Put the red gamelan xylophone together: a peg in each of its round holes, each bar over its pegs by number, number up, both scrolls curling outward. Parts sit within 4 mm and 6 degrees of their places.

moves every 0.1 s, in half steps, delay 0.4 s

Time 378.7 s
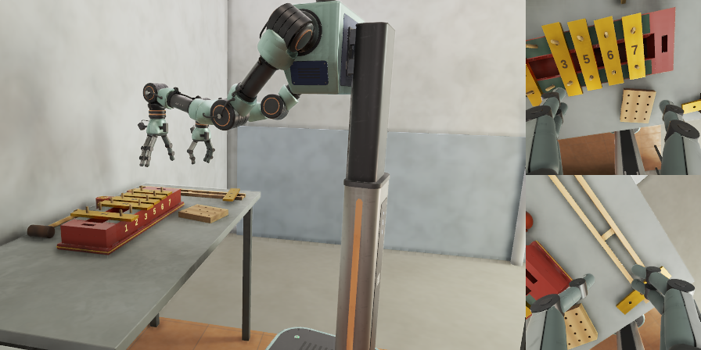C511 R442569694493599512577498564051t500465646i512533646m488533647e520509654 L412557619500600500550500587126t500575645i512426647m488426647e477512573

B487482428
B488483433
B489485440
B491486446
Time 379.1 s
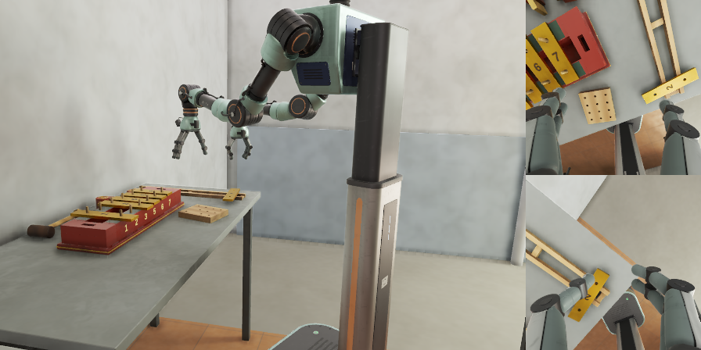C511 R483569723496599513590498544051t500465646i512533646m488533647e549509666 L436557657500600500569500573126t500575645i512426647m488426647e488512597

B492489455
B494490462
B495493471
B497495481
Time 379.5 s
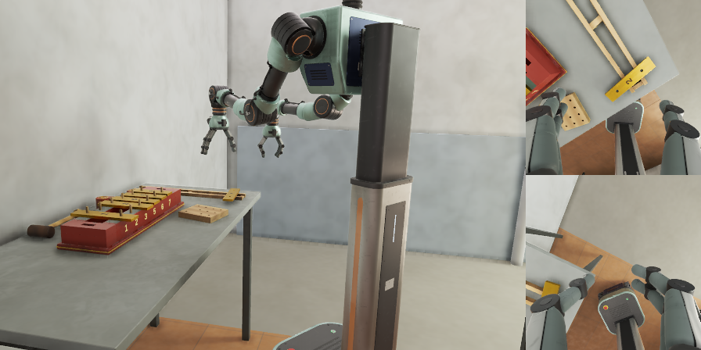C511 R519569738498599514596498527051t500465646i512533646m488533647e573509670 L460557681500600500581500559126t500575645i512426647m488426647e501512614

B498498491
hold
hold
hold
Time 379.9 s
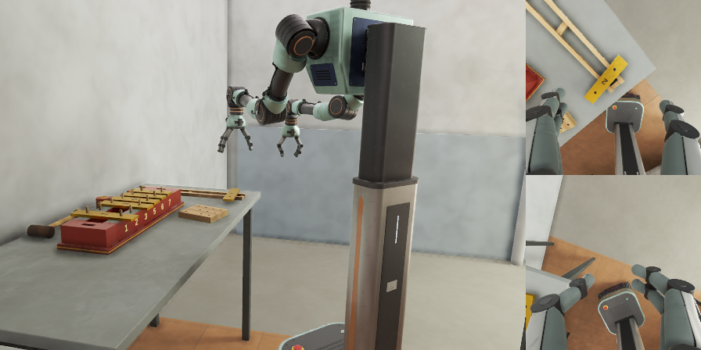C511 R537569743500599514598498518051t500465646i512533646m488533647e585509670 L474557692500600500586500551126t500575645i512426647m488426647e508512621

hold
hold
hold
hold
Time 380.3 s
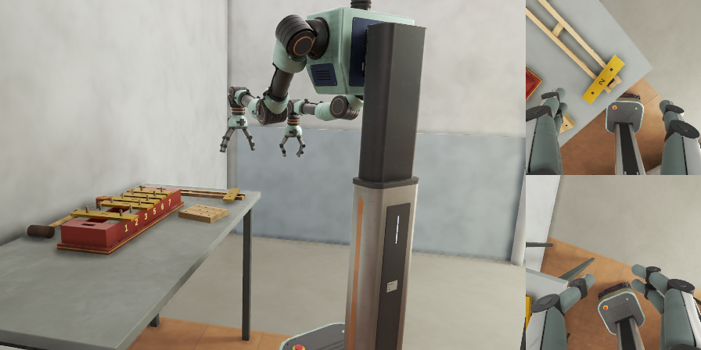C511 R537569743500599514598497518051t500465646i512533646m488533647e585509670 L474557692500600500586500551126t500575645i512426647m488426647e508512621

hold
L501500498
R501508498e499506504 L501510498e497508503
R502526499e499524504 L501524498e497526503
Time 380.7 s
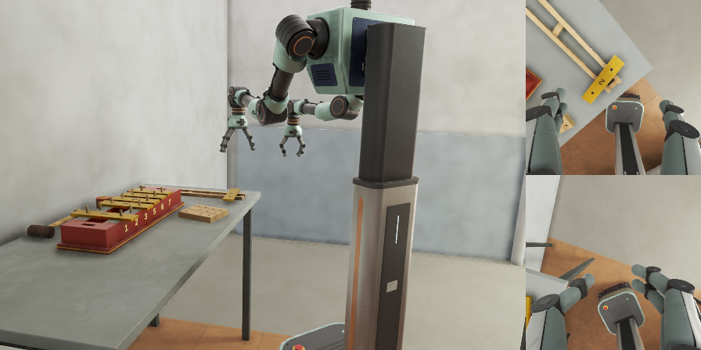C511 R538569743500599514598497518051t500465646i512533646m488533647e585509670 L474557692500600500586500551126t500575645i512426647m488426647e508512621

R502542499e499538504 L501540496e497538503
R502546499e499540504 L501544498e498542501
R501542498e499540504 L501544498e497540503
R501530498e499536504 L501532498e497536503
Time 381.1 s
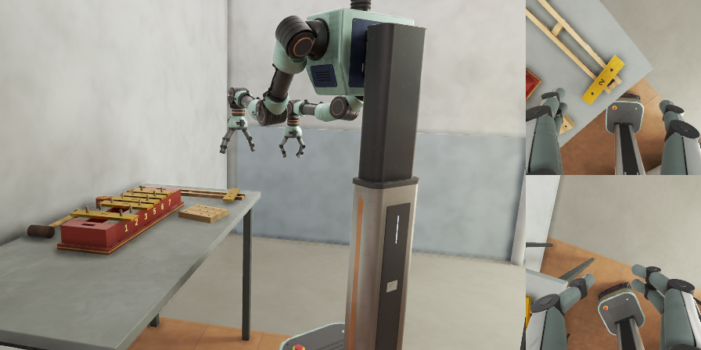C511 R537572743500599514598497518051t500465646i512533646m488533647e585512670 L474560692500600500586500551126t500575645i512426647m488426647e508515621

R501514496e497520503
L502500499
hold
hold
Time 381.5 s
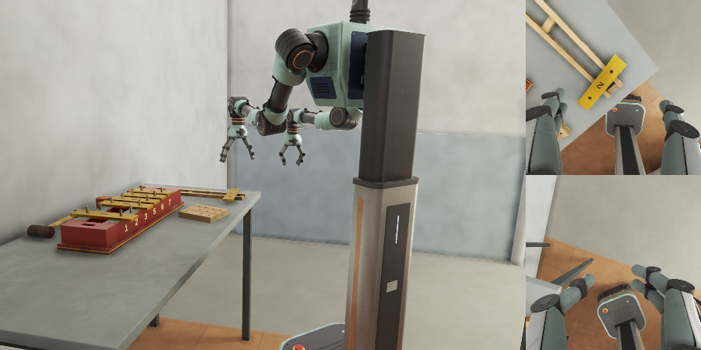C511 R537581743500599514598497518051t500465646i512533646m488533647e586521670 L474569692500600500586500551126t500575645i512426647m488426647e508524621

hold
L497502495500508500500t500497500i500503500m500503500
L496506493500518500500t500489500i500511500m500511500
L493510489499530502500t500488500i500512500m500512500
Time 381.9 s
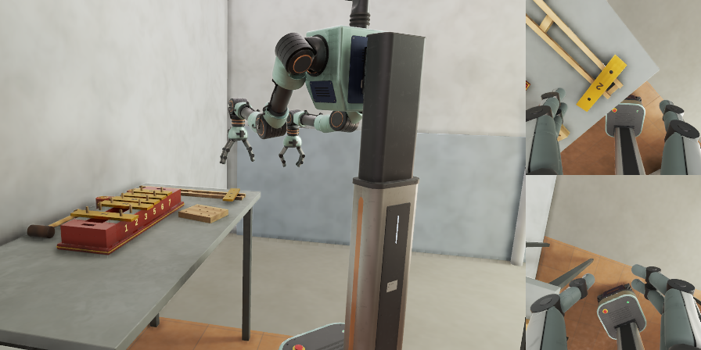C511 R537582743500599514598497518051t500465646i512533646m488533647e585522670 L474569692500600500586500551126t500575645i512426647m488426647e508525621

L489514488499542502500t500490500i500511500m500511500
L488520486499552502500t500493500i500511500m500511500
L488526486499558502500t500494500i500511500m500511500
L491526487499558502500t500495500i500511500m500511500
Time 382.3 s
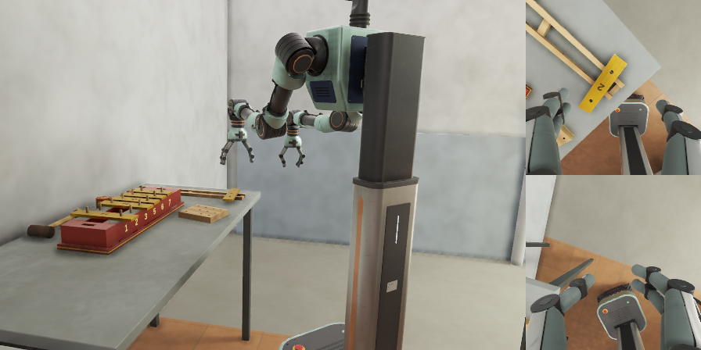C511 R537582743500599514598497518051t500465646i512533646m488533647e585522670 L473571691500600500592500540112t500565646i512436647m488436647e508525620

L493526489501548502500t500494500i500511500m500511500
L491540489501530502500t500493500i500511500m500511500
L491558487t500492500i500511500m500511500
L495568490t500491500i500511500m500511500
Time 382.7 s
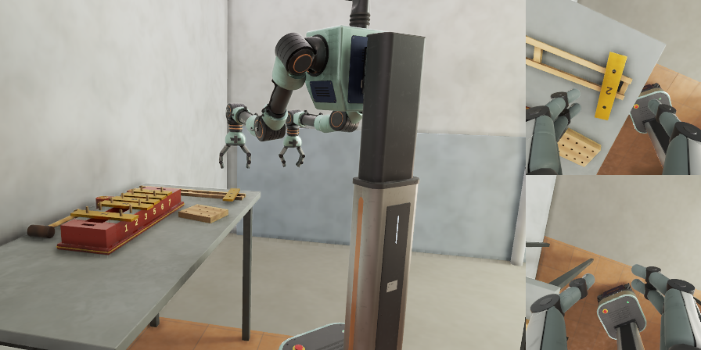C511 R537582743500599514598497518051t500465646i512533646m488533647e585522670 L470576689498600499600502500091t500557646i512449647m488449647e507527618

L497566495t500491500i500505500m500505500
L501552498t500491500i500504500m500504500
L502534499t500491500
L502518499t500499499i500503499m500503499
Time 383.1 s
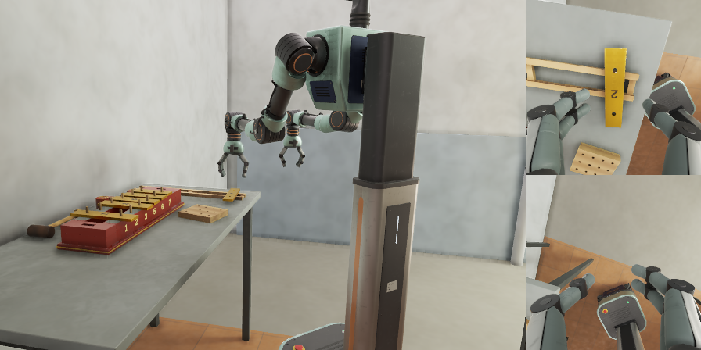C511 R537582743500599514598497518051t500465646i512533646m488533647e585522670 L468588687497600500599503487069t500548646i512462647m488462647e506529615

L501506498t500491498i500509498m500509498
Lt500497500i500502500m500502500
Lt500490499i500505500m500505500
Lt500500501i500496501m500496501
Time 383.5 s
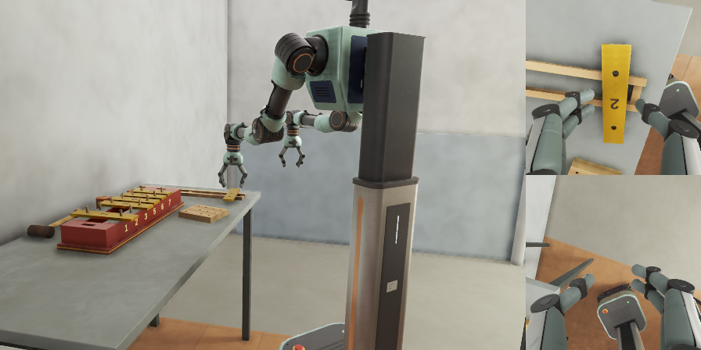C511 R537582743500599514598497518051t500465646i512533646m488533647e585522670 L468597687497600500599503487055t500539646i512466647m488466647e505528616

hold
hold
hold
hold
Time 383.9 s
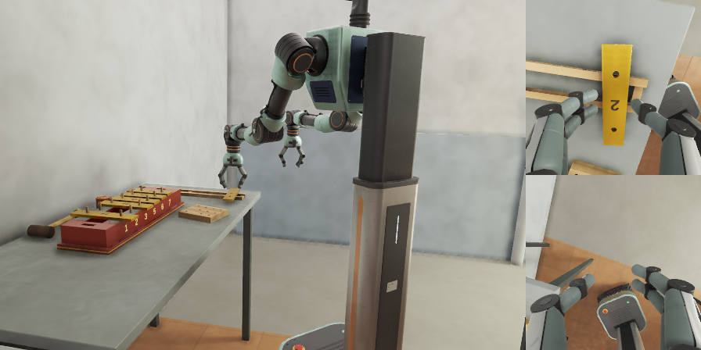C511 R537582743500599514598497518051t500465646i512533646m488533647e585522670 L468597687497600500599503487044t500531645i512471646m488471646e505528616

L503496497
hold
L503496497
hold
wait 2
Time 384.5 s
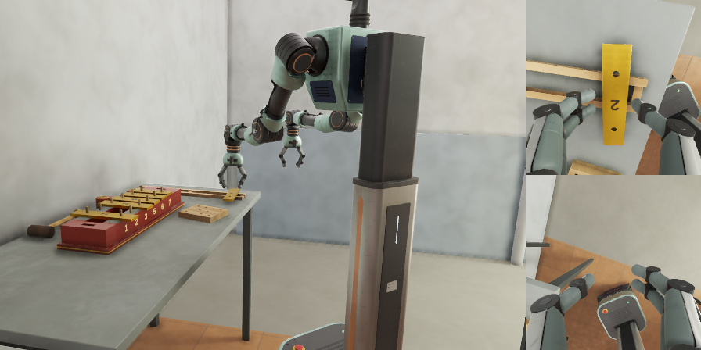C511 R537582743500599514598497518051t500465646i512533646m488533647e585522670 L468597687497600500599503487050t500534646i512467647m488467647e505529615

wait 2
L501512502
L502524507
L503528505
L504524501
L502520499
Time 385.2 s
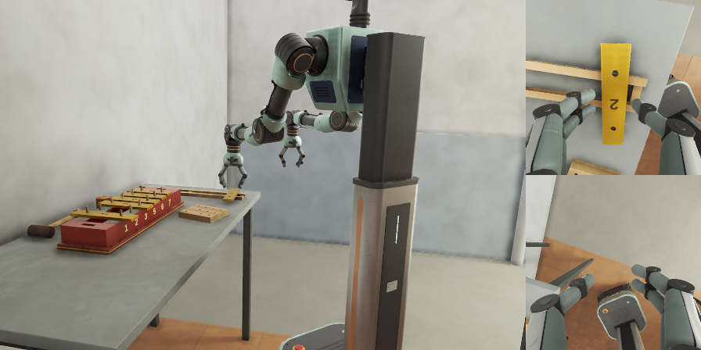C511 R537582743500599514598497518051t500465646i512533646m488533647e585522670 L468597687497600500599503487050t500534646i512467647m488467647e505528616

L501518498
hold
hold
hold
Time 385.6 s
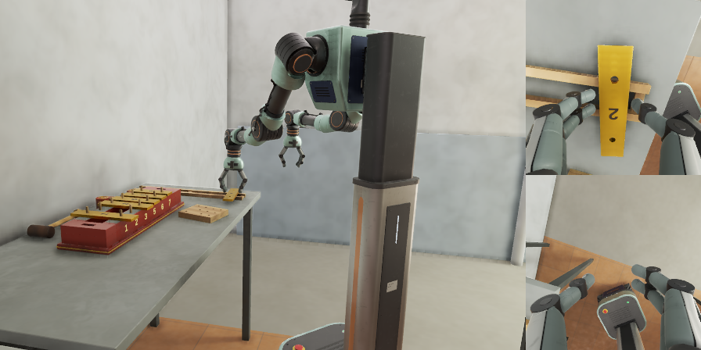C511 R537582743500599514598497518051t500465646i512533646m488533647e585522670 L469603688497600500599503487050t500534646i512467647m488467647e504526618

hold
Lt500494500i500505500m500505500
hold
Lt500494500i500505500m500505500
Lt500499500i500505500m500505500
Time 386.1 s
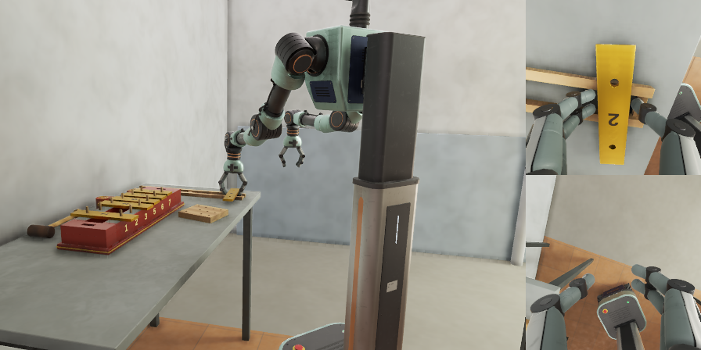C511 R537582743500599514598497518051t500465646i512533646m488533647e585522670 L469605688497600500599503487050t500534646i512467647m488467647e504526618

Lt500498500i500501500m500501500
Lt500489497i500507498m500507498
Lt500479493i500514496m500514496
Lt500473489i500520494m500519494
Lt500474490
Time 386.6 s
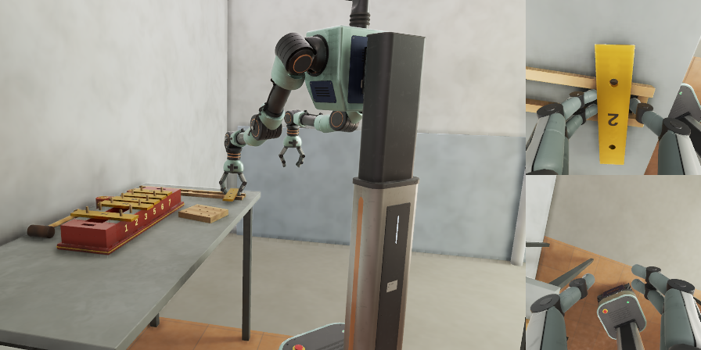C511 R537582743500599514598497518051t500465646i512533646m488533647e585522670 L469605688497600500599503487040t500529646i512471647m488472647e504526618

Li500520494m500520494
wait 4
L501496498
hold
hold
L501488498
L501480498
L501476498
L502478499
L505480504500504500500
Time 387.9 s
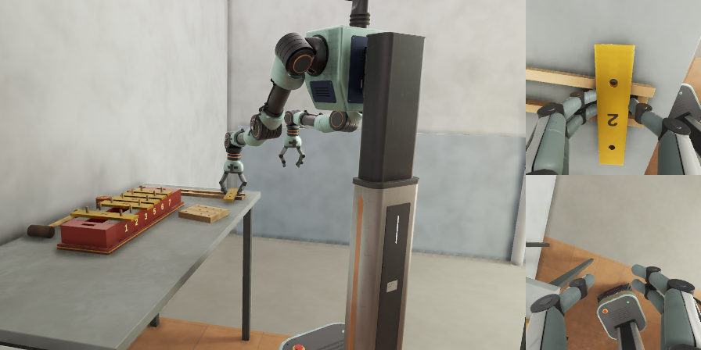C511 R537582743500599514598497518051t500465646i512533646m488533647e586522670 L469605688497600500599503487038t500527645i512472646m488473646e504526618

L508484509500508500500
L507484512498510499500
L509488513498510499500
L508492515499512502500
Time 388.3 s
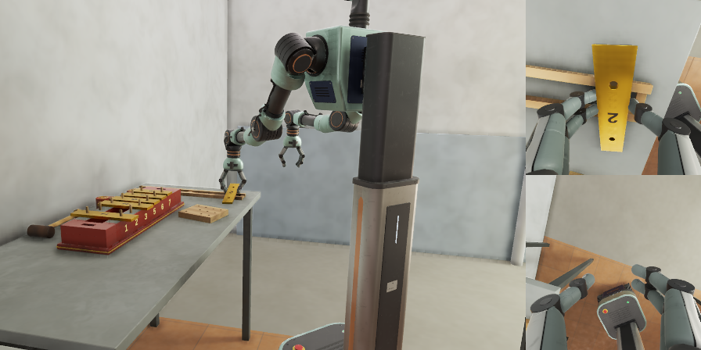C511 R537582743500599514598497518051t500465646i512533646m488533647e585522670 L469602688498600501599503487038t500527645i512472646m488473647e504527617

L509496511499512502500
L506498508
L503502503
L501506498
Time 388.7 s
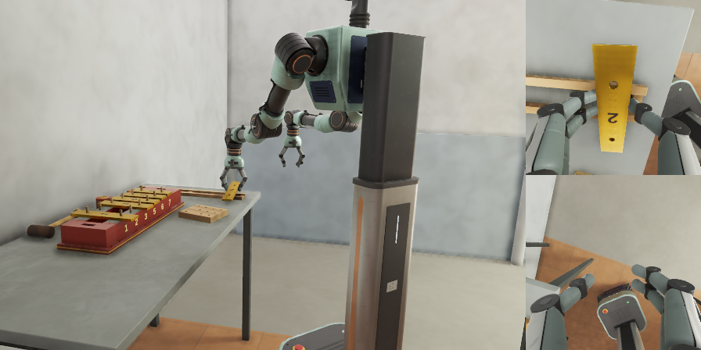C511 R537582743500599514598497518051t500465646i512533646m488533647e585522670 L470601691498600500598502480038t500527645i512472646m488473647e504524620

L501506496
L501500496
hold
hold
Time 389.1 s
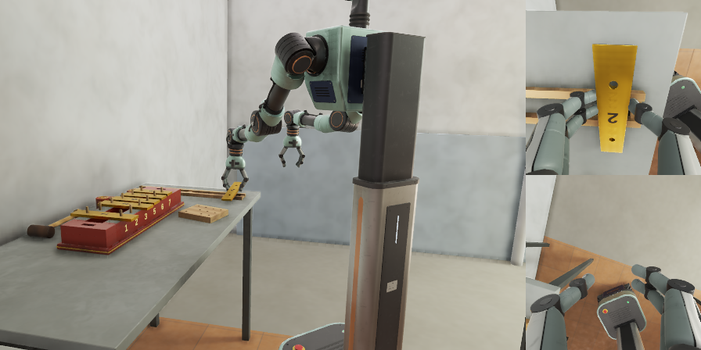C511 R537582743500599514598497518051t500465646i512533646m488533647e586522670 L471603693497600500597503475038t500527645i512472646m488473647e503522623

hold
hold
L503496497
hold
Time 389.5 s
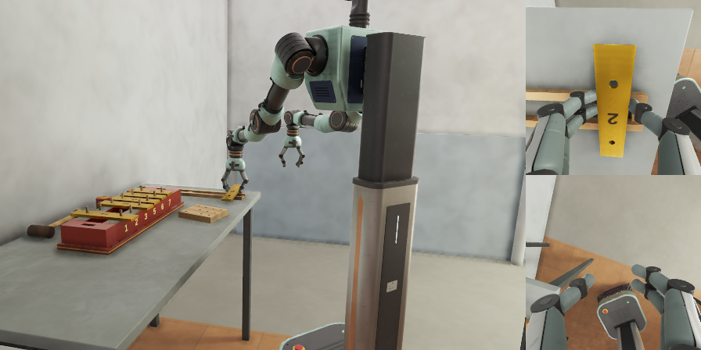C511 R537582743500599514598497518051t500465646i512533646m488533647e586522670 L470604693497600500597503475038t500527645i512472646m488473647e503521623

hold
L503498497t500481494i500515496m500515495
Lt500493498i500505499m500505499
Lt500501500i500499500m500499500
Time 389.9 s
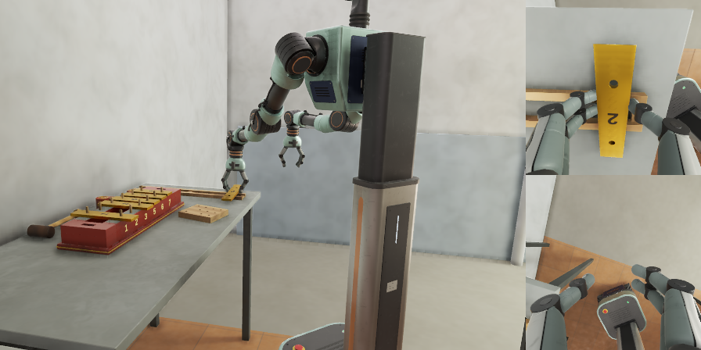C511 R537582743500599514598497518051t500465646i512533646m488533647e585522670 L471604693497600500597503476038t500527645i512472646m488473647e503521623

L502498494t500502500i500498500m500498500
Lt500503500i500498500m500497500
Lt500504500i500497500m500496500
Lt500506500i500496500
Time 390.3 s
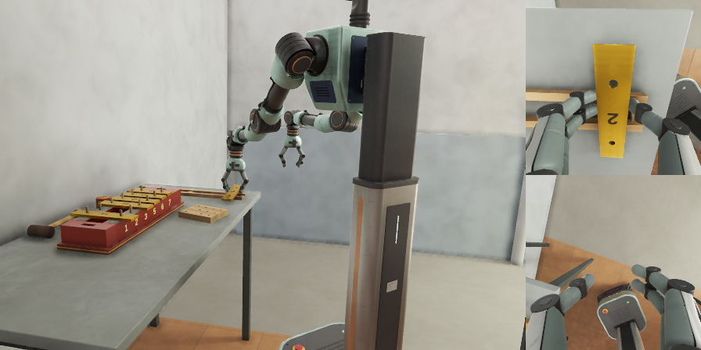C511 R537582743500599514598497518051t500465646i512533646m488533647e585522670 L471604694497600500597503476040t500528645i512471646m488471647e503521623

Lt500506500i500498500
Lt500505500
hold
hold
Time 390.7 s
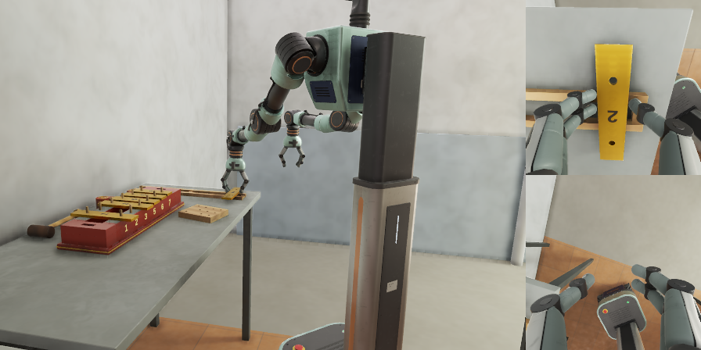C511 R537582743500599514598497518051t500465646i512533646m488533647e586522670 L471604693497600500597503475048t500532645i512467647m488468647e503521623

hold
Lt500501501
Lt500500501
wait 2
L501490496t500499500
L502482494
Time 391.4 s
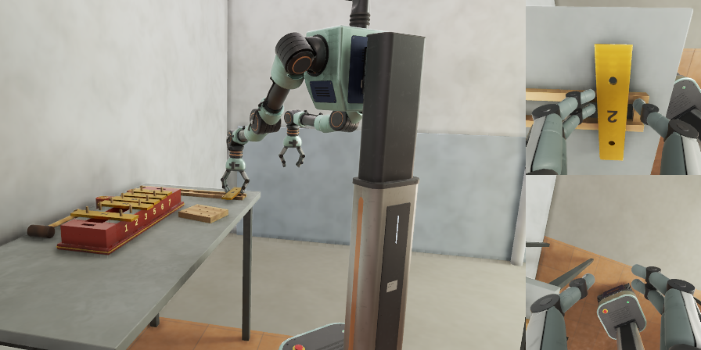C511 R538582743500599514598497518051t500465646i512533646m488533647e585522670 L471604693497600500597503475053t500536646i512467647m488467647e503521623

L500478492t500499500
L500476487
L498480479500498500500
L497482476
L497484474500498500500
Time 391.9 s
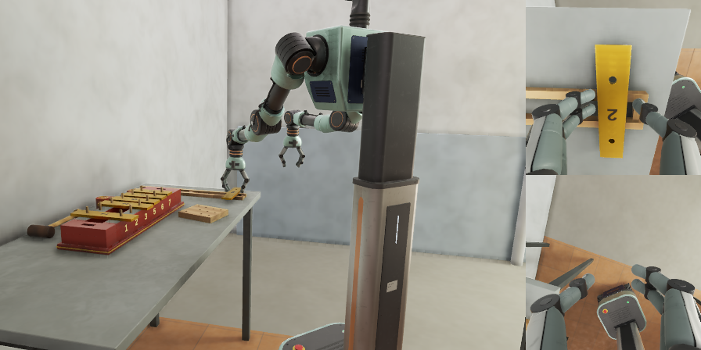C511 R537582743500599514598497518051t500465646i512533646m488533647e585522670 L471602693497600500597503475052t500536646i512467647m488467647e504523621

L500486479500498500500
L502492488
L500494494
hold
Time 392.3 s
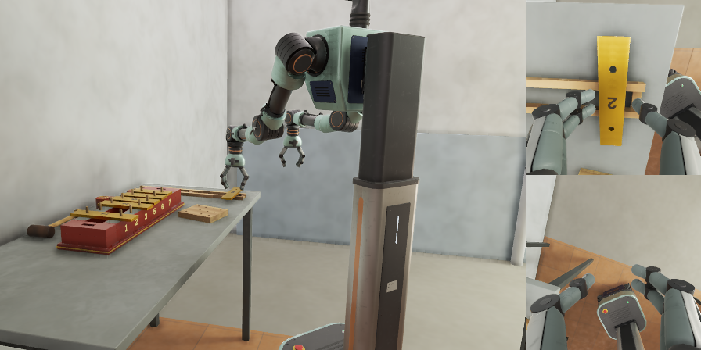C511 R537582743500599514598497518051t500465646i512533646m488533647e585522670 L470598689497600500597503476052t500535646i512467647m488467647e506528616

hold
L502498499
hold
hold
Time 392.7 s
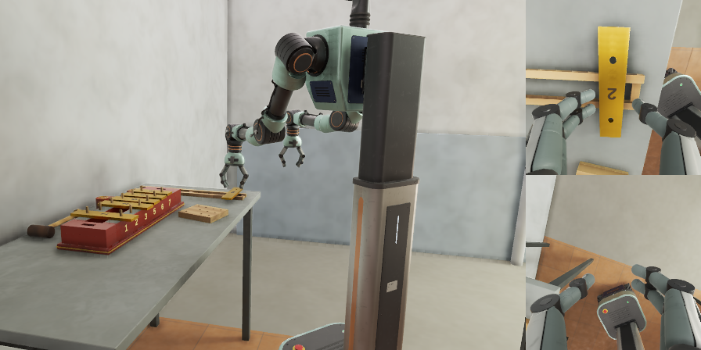C511 R537582743500599514598497518051t500465646i512533646m488533647e585522670 L470597687497600500597503477052t500535646i512467647m488467647e506529615

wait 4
L499512502500498500500
L496526505
L496528505500498500500
L499524502
L501520498
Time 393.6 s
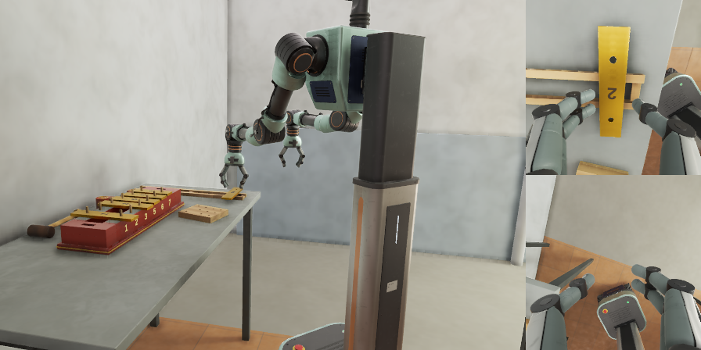C511 R537582743500599514598497518051t500465646i512533646m488533647e585522670 L470598687497600500597503478052t500535646i512467647m488467647e506529616

L501516496
L501510498
hold
hold
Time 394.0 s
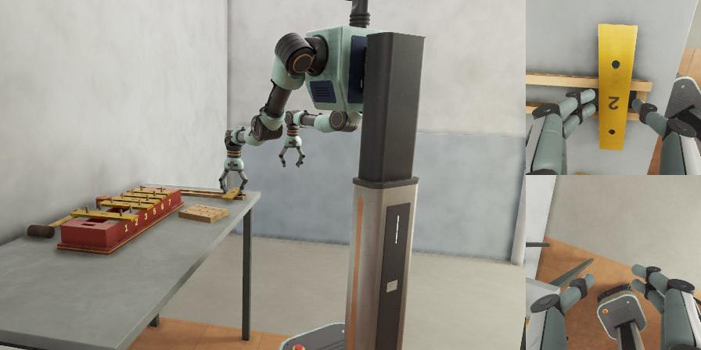C511 R537582743500599514598497518051t500465646i512533646m488533647e585522670 L469604688497600500598502479052t500535646i512467647m488467647e504526618

hold
hold
hold
hold
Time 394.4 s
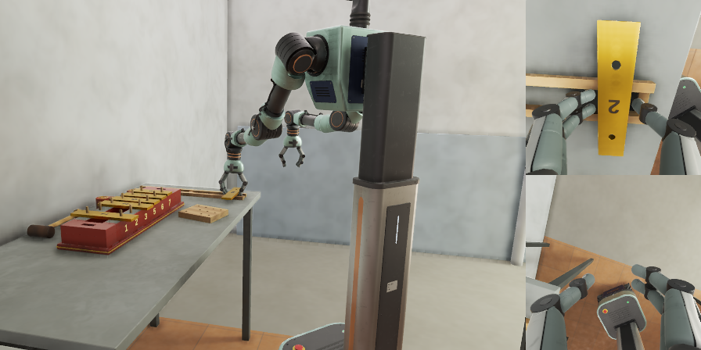C511 R537582743500599514598497518051t500465646i512533646m488533647e585522670 L469606688497600500598503479051t500535646i512467646m488467647e504526618

Lt500494500i500505501m500505500
Li500505500
Lt500494500i500505500m500506500
Lt500494500i500506500m500506500
Lt500499500m500501500
Lt500494498i500504499m500505499
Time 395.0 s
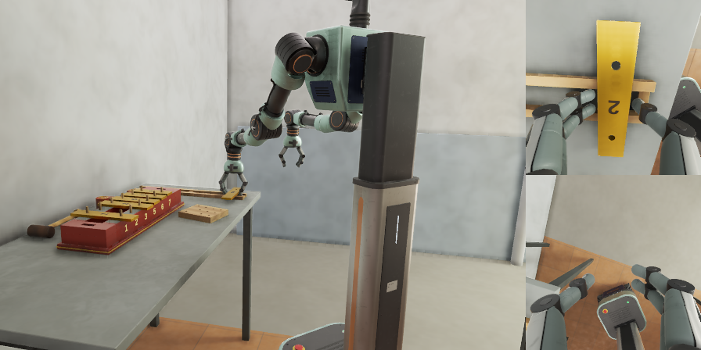C511 R537582743500599514598497518051t500465646i512533646m488533647e585522670 L469606688497600500598503479047t500532646i512469647m488469647e504526618

Lt500484495i500511497m500512497
Lt500475491i500517494m500519494
Lt500474490i500519494m500520494
Lt500474490i500519494m500520493
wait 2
Lm500520494
hold
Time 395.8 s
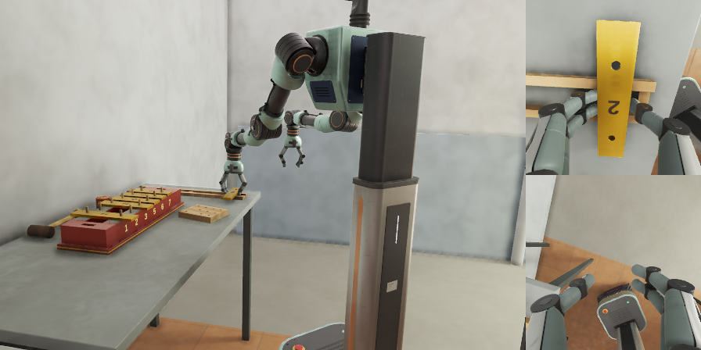C511 R537582743500599514598497518051t500465646i512533646m488533647e585522670 L469606688497600500598502479038t500528645i512473647m488473647e504526618

L501494498
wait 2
L501480498
L501464498
L502448499
L502434499
L502416499
L501408496500502500500
L494410486500510500500
